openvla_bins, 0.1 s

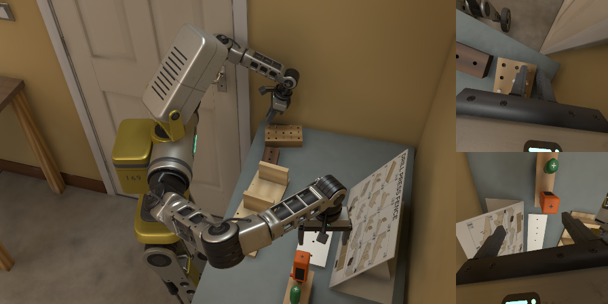R 253 236 1314, 5 69 72, -100 1 7, 104. L 166 -141 1977, -32 63 70, 6 -73 68, 19. Base. Camera 1445, -5 -69 -73

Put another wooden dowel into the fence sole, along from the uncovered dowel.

128 128 128 128 128 128 240 128 129 129 128 128 128 45 128 128 128
